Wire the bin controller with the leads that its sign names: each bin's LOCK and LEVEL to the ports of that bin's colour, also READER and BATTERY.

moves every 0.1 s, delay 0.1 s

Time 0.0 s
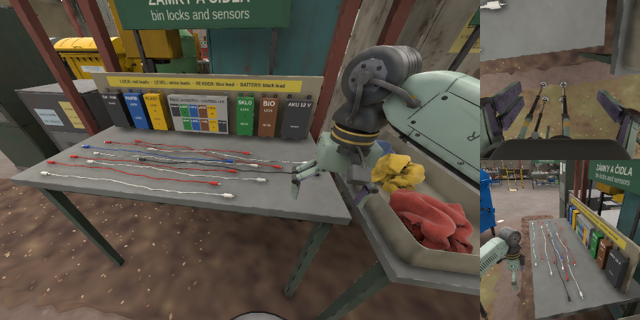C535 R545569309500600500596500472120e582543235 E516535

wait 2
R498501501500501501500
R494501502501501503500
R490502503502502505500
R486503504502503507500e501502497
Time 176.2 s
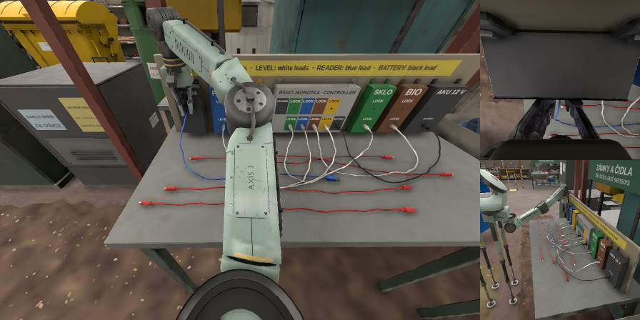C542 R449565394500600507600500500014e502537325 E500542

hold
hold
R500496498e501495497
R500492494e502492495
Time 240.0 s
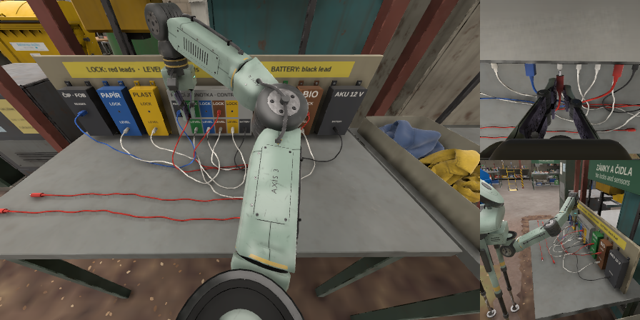C542 R454564383500600506600500500011e516537323 E500542

R500500505
hold
hold
R500500500
hold
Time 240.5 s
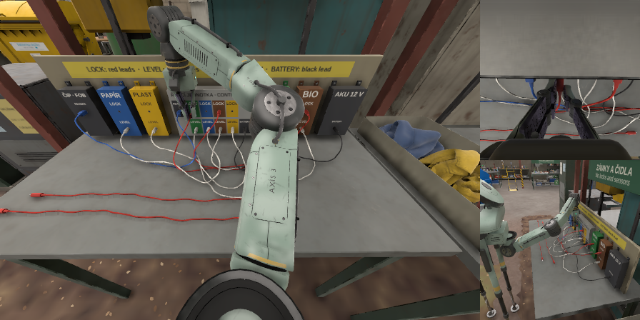C542 R454565385500600507600500500011e515538324 E500542

hold
R500500502e498497499
R499500504
R499500506
R500501506
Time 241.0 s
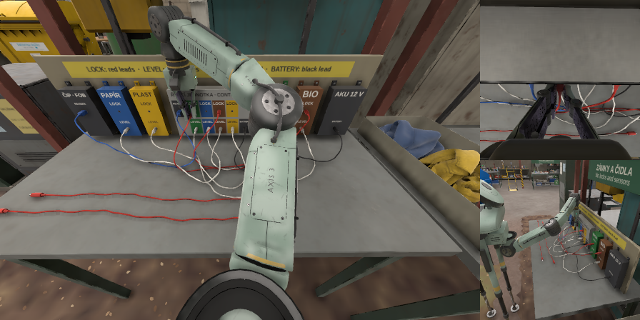C542 R454565386500600507600500500011e514537323 E500542

R500500506501500500500
R500500506
R500500506502500500500
R500501507
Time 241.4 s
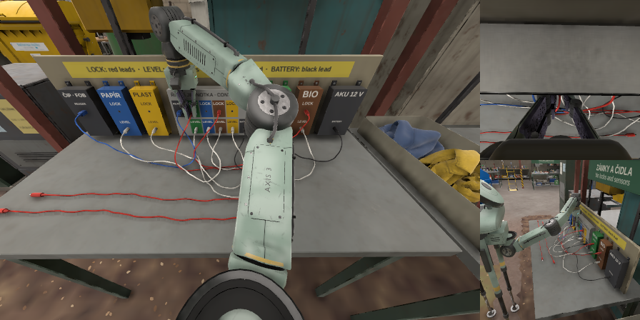C542 R454565388501600507600499500011e512538324 E500542

R500500508
R500500508
hold
R500501507
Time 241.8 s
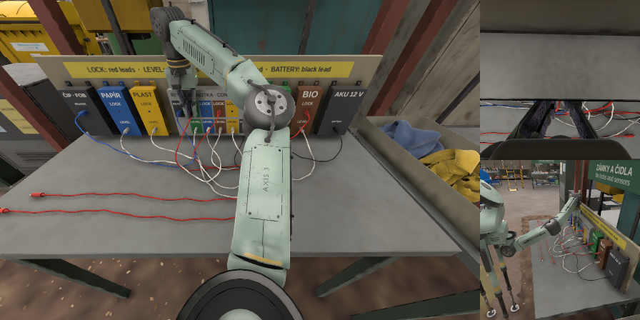C542 R454565389501600507600499500011e511538325 E500542

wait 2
R500500503
R500500500501501501510
R500500499500500500509
R500500499500500500500
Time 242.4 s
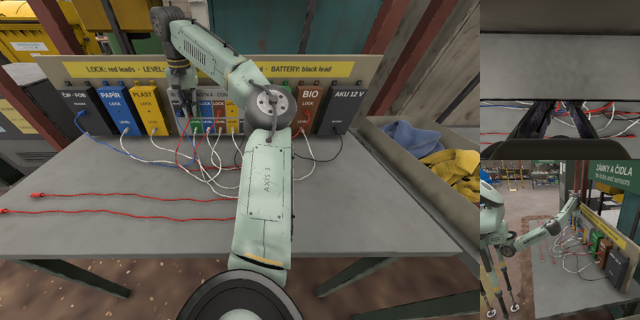C542 R454565389500600507600500500015e512538324 E500542

hold
R500499499
R500496498
R500492495
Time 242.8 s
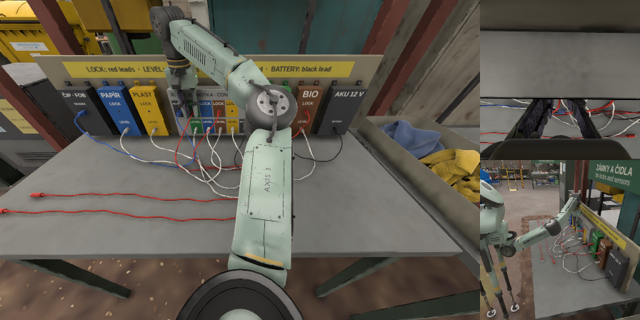C542 R454565388500600507600500500021e512538324 E500542

R501486486
R503482476500501500500e513487490
R509484470500505500500e521486487
R516488469499509500500e528490486
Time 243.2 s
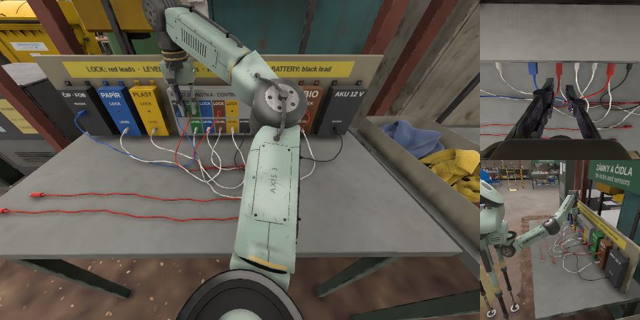C542 R455558381500600508600500498021e515535322 E500542

R524495473499513501500e532493485
R531499476499516501500
R534501478499518500500
R533502478499518500500
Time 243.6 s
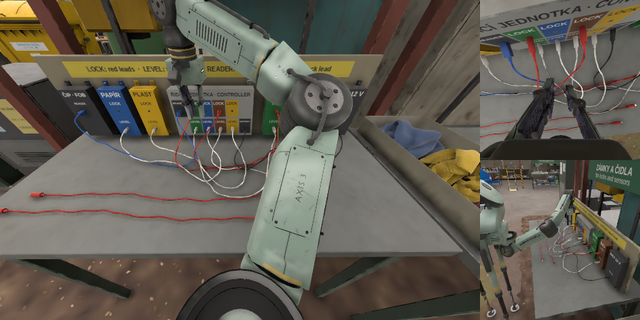C542 R466556369501600507597501478021e529531315 E500542

R533504478499518500500
R534505478499519500500e532496476
R534506478499519500500e531496474
R533507478499518500500e529498474
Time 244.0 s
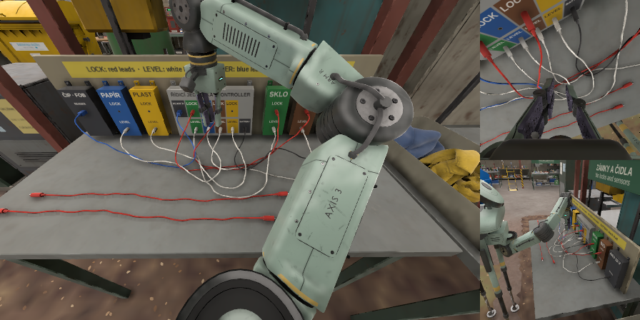C542 R480558359503600507588501452021e543530305 E500542

R534508478499518500500e528500473
R534508479499518500500e526501472
R533510481499518500500e524502472
R534511482499518500500
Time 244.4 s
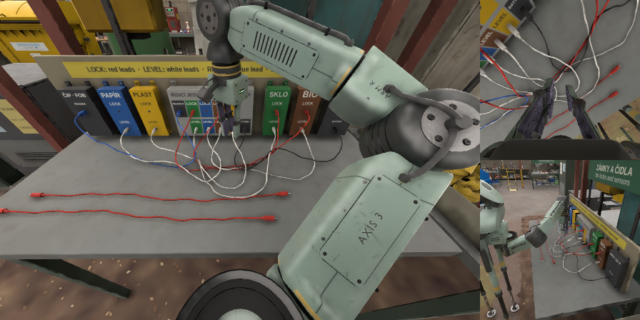C542 R494562349504600505571501430021e556530293 E500542

R533512482499517500500
R533512483500517499500
R533513482500518499500
R533514480499518500500e522518476
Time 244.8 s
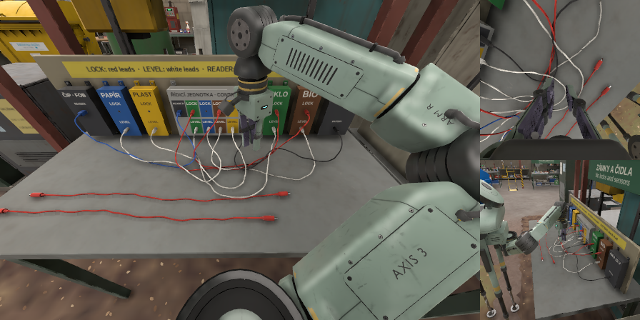C542 R509567341506600504550501413021e566532279 E500542

R533515478499518500500e523521475
R532516476500517500500
R532517474500517500500
R530517475499517500500
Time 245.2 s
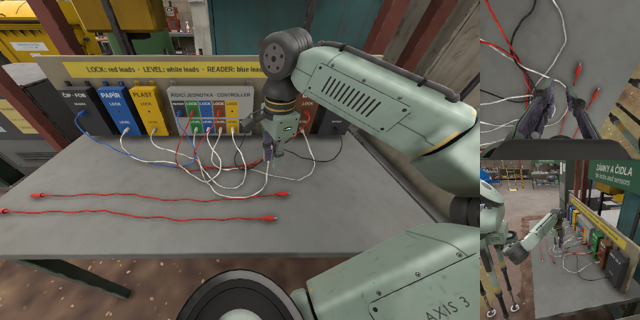C542 R523574330506600503525501403021e575539266 E500542

R526516479499515499500e506501463
R519514484499510499500e502497470
R511510491500506500500
R504506497
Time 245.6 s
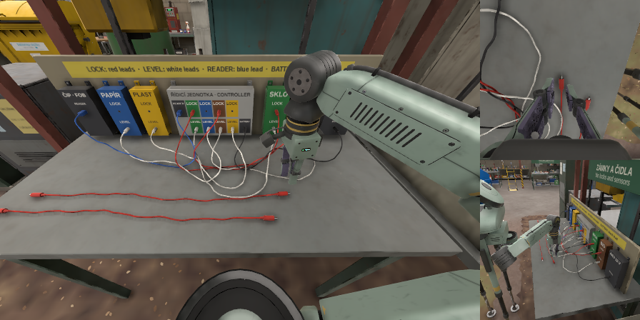C542 R533580322507600501506500400021e578541251 E500542

hold
hold
hold
hold
R495507500499499500500
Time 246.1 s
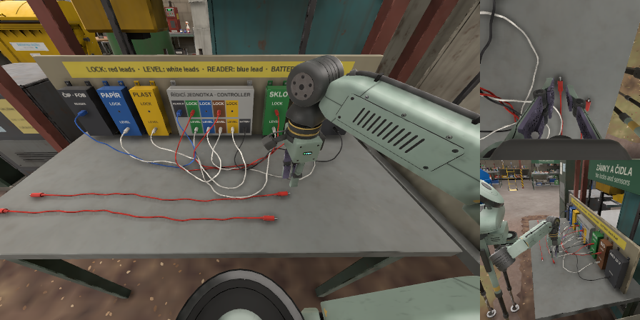C542 R533581322507600501505501400021e579542249 E500542

R490514499
R486521498500499500500
R485525498500498500500
R489525499
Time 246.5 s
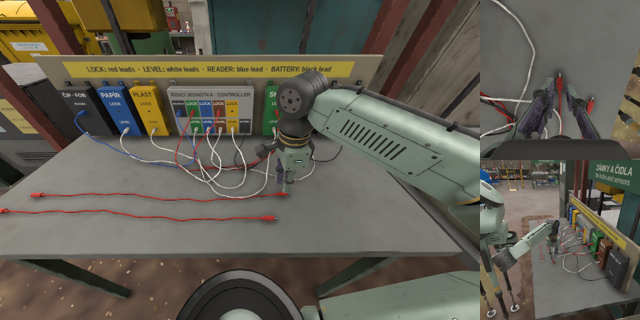C542 R529589321507600500506500400021e579543251 E500542

R495522500
R499514500
R500508499
hold
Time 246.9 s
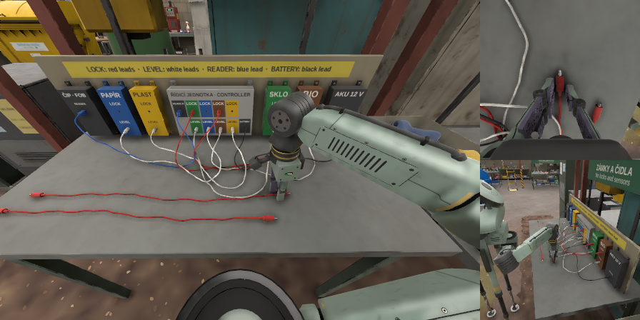C542 R527597321507600500507500400021e580547253 E500542

R500502500
hold
R500502500500500500479
hold
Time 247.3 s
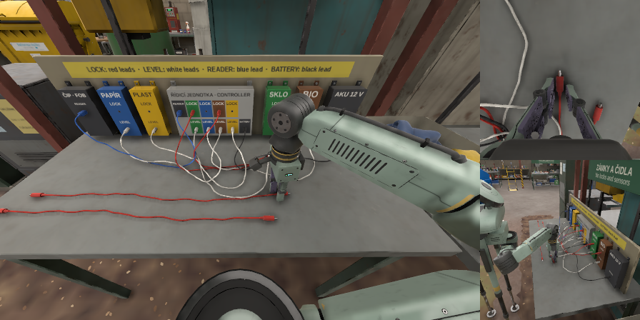C542 R527597321507600501507500400020e581547253 E500542

hold
hold
hold
hold
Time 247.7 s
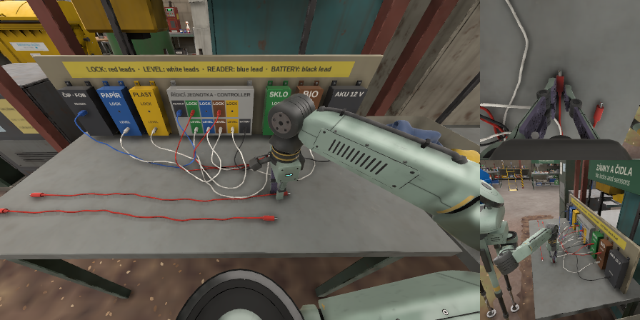C542 R527597321506600501507501400012e581547252 E500542

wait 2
R499496499499499499500
R498489499
R495478501500496500500e495488503
R493469504500492500500
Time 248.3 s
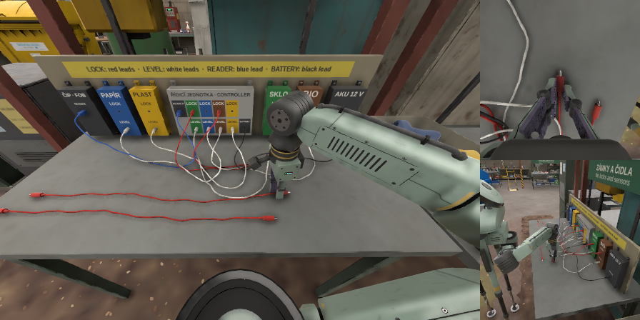C542 R526595321507600500508500400011e580546253 E500542

R491464512500488500500
R490465520499484500500
R489468526499482500500
R489470530500482500500
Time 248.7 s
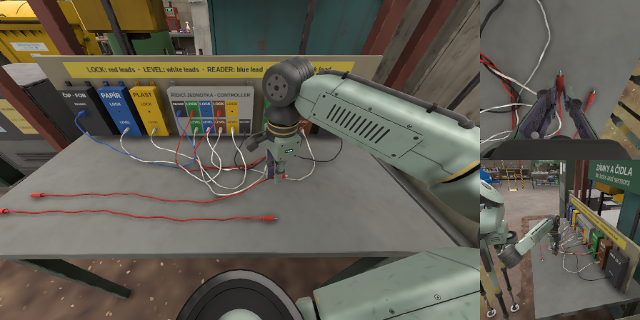C542 R523580326507600501525499403011e577541260 E500542

R487471526501483500500
R483470521501482500500e484488526
R477468515500482500500
R473469510500482500500
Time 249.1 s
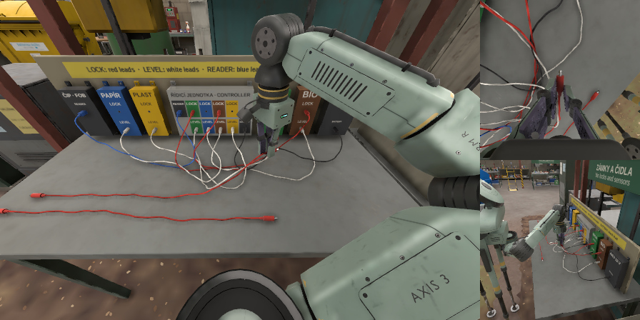C542 R517567337506600503551499414011e571537274 E500542

R470471510500482500500
R469475514500482500500
R468482519500482500500
R468489524501482500500e474494529
